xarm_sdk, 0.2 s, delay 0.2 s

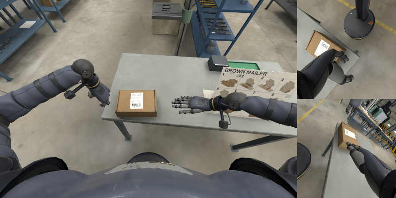R 377 -224 930, 2 5 -100, 42 90 6, 30, tips 55 104 74, 27 143 97, 5 153 102, -18 145 98, -39 121 88. L 432 276 975, 21 55 -81, 30 75 59, 50, tips 15 -14 125, 24 -79 125, 6 -79 125, -10 -40 66, -21 -39 60. Base. Head 0 59. Camera 118 0 1502, 52 0 -85, 0 -100 0
right.set_servo_cartesian([376.6, -224.1, 929.7, 176.7, 0.0, 155.0])
right.set_gripper_position(262)
right.move_thumb(55.4, 103.7, 74.2)
right.move_index(26.6, 143.4, 97.4)
right.move_middle(4.5, 153.1, 102.1)
right.move_ring(-17.7, 144.9, 97.6)
right.move_little(-39.5, 121.0, 87.8)
left.set_servo_cartesian([432.2, 275.8, 975.0, 144.0, -0.2, 158.7])
left.set_gripper_position(442)
left.move_thumb(14.6, -14.4, 124.6)
left.move_index(23.6, -79.2, 125.4)
left.move_middle(6.2, -79.4, 125.2)
left.move_ring(-9.8, -40.0, 65.9)
left.move_little(-21.5, -39.3, 59.6)
base.move(0.0, 0.0, 0.0)
head.move(0.1, 58.6)

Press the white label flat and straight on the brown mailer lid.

finish()
